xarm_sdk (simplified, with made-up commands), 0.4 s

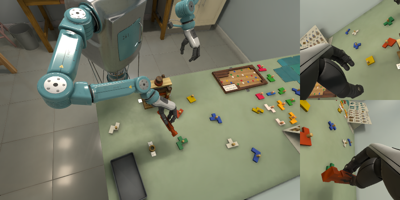R 556 -270 135, 37 -28 -89, 84 50 19, 0, tips -4 43 121, 23 49 125, 9 60 130. L 466 78 230, 0 0 -100, -97 24 0, 49, tips 15 -15 124, 24 -79 125, 6 -79 126. Base. Camera 588 -583 761, -21 48 -85, 84 54 10
right.set_servo_cartesian([556.1, -269.8, 135.4, 167.7, 24.6, 115.5])
right.set_gripper_position(0)
right.move_thumb(-3.9, 43.2, 120.7)
right.move_index(23.3, 49.2, 124.9)
right.move_middle(8.7, 60.4, 129.8)
left.set_servo_cartesian([466.3, 78.3, 229.8, 179.9, -0.1, -104.1])
left.set_gripper_position(435)
left.move_thumb(15.0, -14.6, 124.2)
left.move_index(24.0, -78.8, 125.5)
left.move_middle(6.0, -78.6, 125.6)
base.move(0.0, 0.0, 0.0)

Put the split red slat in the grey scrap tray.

right.set_servo_cartesian([545.4, -370.6, 121.2, 168.5, 24.6, 115.9])
right.move_thumb(11.0, 58.0, 117.7)
right.move_index(21.6, 43.2, 122.5)
right.move_middle(6.0, 45.7, 123.1)
left.set_servo_cartesian([466.2, 78.2, 229.9, 179.9, -0.1, -104.1])
left.set_gripper_position(440)
left.move_thumb(14.7, -13.8, 124.5)
left.move_index(24.0, -79.1, 125.5)
left.move_middle(5.5, -79.0, 125.2)
base.move(0.1, 0.2, 0.0)
